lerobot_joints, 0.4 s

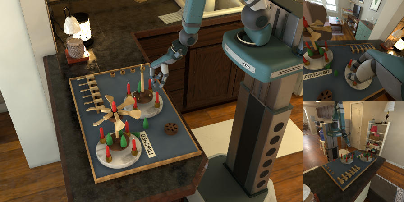R joints 14 27 145 -29 44, 458 -61 1110, 23 37 -90, 67 -73 -13, 3, tips 15 34 124, 16 60 126, 6 44 74. Torso joints 885. Base. Camera 955 994 2008, -31 -70 -65, -91 41 -1
{"j1.pos": 13.7, "j2.pos": 27.4, "j3.pos": 145.1, "j4.pos": -29.4, "j5.pos": 43.6, "grip.pos": 3, "thumb_x.pos": 14.7, "thumb_y.pos": 34.2, "thumb_z.pos": 124.4, "index_x.pos": 15.6, "index_y.pos": 59.7, "index_z.pos": 125.6, "middle_x.pos": 6.4, "middle_y.pos": 43.8, "middle_z.pos": 74.0, "t1.pos": 884.9, "forward.pos": 0.0, "left.pos": 0.0, "turn_left.pos": 0.0}

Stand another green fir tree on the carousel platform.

{"j1.pos": 8.7, "j2.pos": 46.6, "j3.pos": 136.6, "j4.pos": -48.7, "j5.pos": 43.7, "grip.pos": 13, "thumb_x.pos": 15.2, "thumb_y.pos": 26.2, "thumb_z.pos": 124.4, "index_x.pos": 15.5, "index_y.pos": 67.5, "index_z.pos": 125.6, "middle_x.pos": 6.4, "middle_y.pos": 43.7, "middle_z.pos": 74.1, "t1.pos": 884.9, "forward.pos": 0.0, "left.pos": 0.0, "turn_left.pos": 0.0}
